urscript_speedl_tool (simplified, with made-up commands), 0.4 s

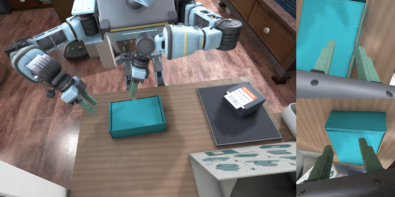R -253 556 386, 50 85 -17, -21 31 93, 44. L -106 576 472, -33 88 -34, -14 30 94, 36. Base. Camera 708, -5 80 60, 100 7 0

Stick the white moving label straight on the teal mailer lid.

right: speedl(in_tool([-0.007, -0.038, -0.003, -0.45, 0.09, 0.45]), a=5)
right: rq_move(152)
left: speedl(in_tool([-0.173, -0.071, -0.076, 0.53, -0.41, 0.11]), a=5)
left: rq_move(171)
set_base([0.000, 0.000, 0.000])
